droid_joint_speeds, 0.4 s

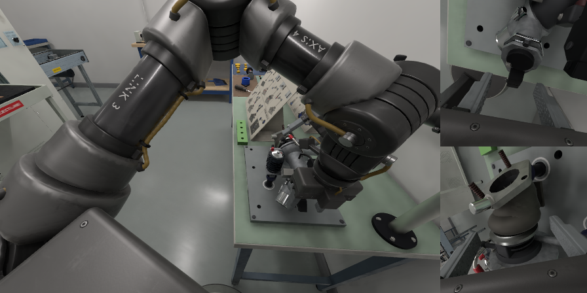R joints 107 1 -130 50 -19 71 -23, 635 21 142, -31 60 -74, 33 -67 -67, 100. L joints 127 -8 -105 107 -62 28 53, 396 -46 137, 2 3 -100, 45 -89 -2, 60. Torso joints 623. Base. Camera 124 40 506, 65 36 -67, 49 -87 0

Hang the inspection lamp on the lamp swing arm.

[0.38, -0.12, -0.20, 0.10, -0.15, 0.06, 0.05, 0.09, 0.27, 0.18, 0.13, 0.06, -0.06, 0.30, -0.06, 0.45, -0.003, 0.000, 0.000, 0.000]
